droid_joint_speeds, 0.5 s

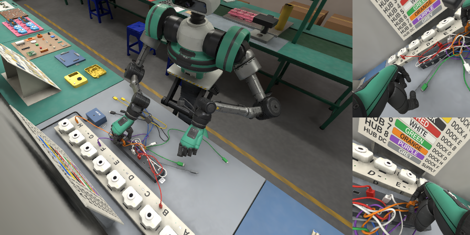R joints 40 12 -48 94 -5 -87 68, 561 -31 51, 15 5 -99, 93 -34 13, 0, tips 15 35 106, 19 54 111, 6 45 62, -10 43 56, -22 42 50. L joints 19 53 -20 129 31 -83 44, 454 238 99, 0 1 -100, -100 -6 -1, 14, tips 17 -26 107, 17 -67 108, 6 -43 75, -10 -40 67, -21 -39 59. Torso joints 275. Base. Camera 860 415 796, -58 -34 -74, -56 83 6

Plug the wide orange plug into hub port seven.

[0.00, -0.01, -0.01, -0.01, -0.03, -0.01, 0.03, 0.99, 0.000, 0.000, 0.000, 0.000, 0.000, 0.000, 0.000, 0.000, 0.000, 0.000, 0.000, 0.000, 0.000, 0.000, 0.000, 0.00, 0.00, 0.00, 0.00, 0.00, 0.00, 0.00, 0.85, 0.000, 0.000, 0.000, 0.000, 0.000, 0.000, 0.000, 0.000, 0.000, 0.000, 0.000, 0.000, 0.000, 0.000, 0.000, -0.001, 0.000, 0.000, 0.000]
